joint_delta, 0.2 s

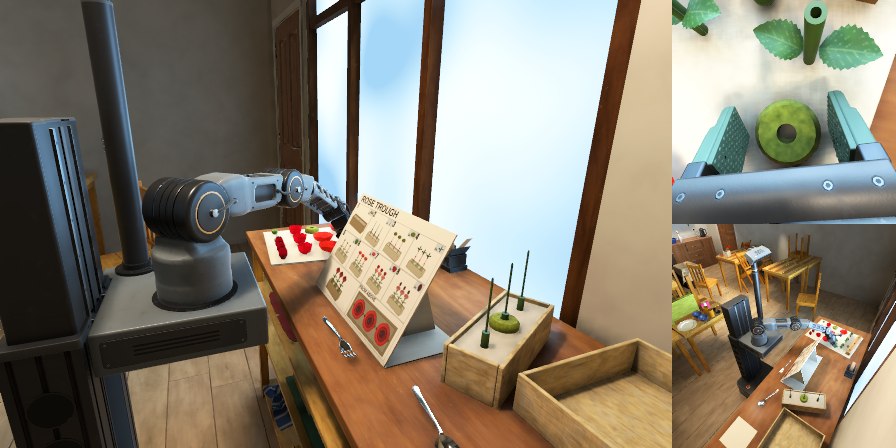R joints -45 86 32 -34 29 -129, 616 484 32, 60 21 -77, 33 -94 0, 72. Torso joints 577. Base. Camera 75 -744 500, 33 90 -28, 94 -35 0

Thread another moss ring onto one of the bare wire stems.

R500502499499499501500 B500500500
